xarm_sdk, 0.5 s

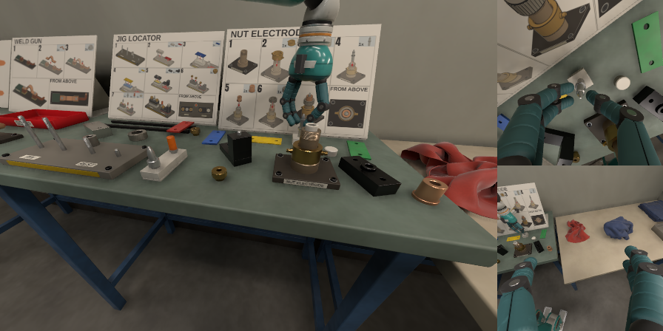R 289 -308 374, 79 18 -59, 23 -97 2, 126, tips 0 -75 146, 12 74 147, -12 74 147. L 577 198 61, 0 0 -100, -20 -98 0, 17, tips 0 17 144, 12 -17 146, -12 -17 146. Base. Head 37 31. Camera 180 54 181, 68 52 -52, 61 -80 0
right.set_servo_cartesian([289.1, -307.8, 374.3, 178.0, -54.0, 15.0])
right.set_gripper_position(850)
right.move_thumb(0.0, -74.9, 145.6)
right.move_index(11.5, 73.7, 146.7)
right.move_middle(-11.5, 73.7, 146.7)
left.set_servo_cartesian([576.8, 198.5, 60.7, -179.9, -0.2, -11.3])
left.set_gripper_position(114)
left.move_thumb(0.0, 17.3, 144.5)
left.move_index(11.5, -16.9, 145.8)
left.move_middle(-11.5, -16.6, 145.9)
base.move(0.0, 0.0, 0.0)
head.move(37.2, 31.5)

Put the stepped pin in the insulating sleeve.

right.set_servo_cartesian([289.2, -307.8, 374.2, 178.0, -54.0, 15.0])
right.move_index(11.5, 73.6, 146.8)
right.move_middle(-11.5, 73.6, 146.8)
left.set_servo_cartesian([576.8, 198.5, 60.9, -179.9, -0.2, -11.3])
left.set_gripper_position(25)
left.move_thumb(0.0, 10.6, 145.5)
left.move_index(11.5, -9.5, 146.8)
left.move_middle(-11.5, -8.4, 147.0)
head.move(37.1, 31.4)
